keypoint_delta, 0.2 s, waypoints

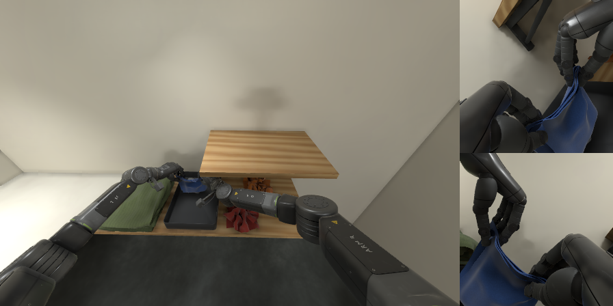R -141 552 548, -39 74 55, -43 -67 61, 0, tips 15 39 126, 20 55 126, 3 53 127, -13 47 122, -28 49 109. L -244 551 550, 23 92 31, -53 38 -75, 1, tips 15 -40 125, 21 -56 126, 4 -54 126, -12 -48 122, -28 -49 109. Base. Head 0 35. Camera 707, 0 58 81, 100 0 0

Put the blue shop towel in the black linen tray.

R499507507503504496502505496t502524491i500486495m501492496r500500500l500501500 L501509506500500500496504493t502479492i499513495m501507496r500501500l500500500 B500500500
